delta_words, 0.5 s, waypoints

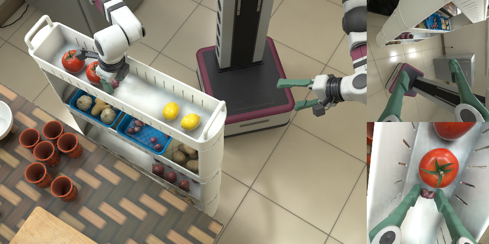R -255 1041 618, -17 98 6, 47 3 88, 31. L 244 1073 579, -74 62 26, -56 -78 27, 90. Camera 1985, -5 90 42, 100 5 0

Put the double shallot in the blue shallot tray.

R right 1 up 18 tipaway 0 close 31
